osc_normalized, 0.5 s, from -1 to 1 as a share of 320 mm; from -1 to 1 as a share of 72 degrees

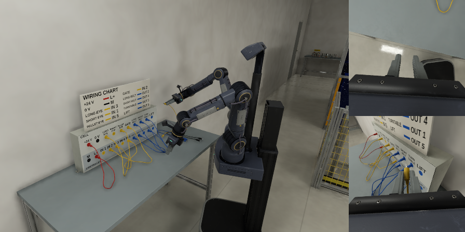R 615 -226 313, 73 57 -37, 61 -79 0, 12. L 407 409 254, 36 -7 -93, -20 -98 0, 26. Base. Camera 105 1451 890, 24 -90 -37, -96 -26 2

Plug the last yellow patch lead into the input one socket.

[0.013, -0.011, 0.438, 0.076, -0.132, -0.201, 1.00, 0.000, 0.000, 0.000, 0.000, 0.000, 0.000, 0.53, 0.000, 0.000, 0.000]
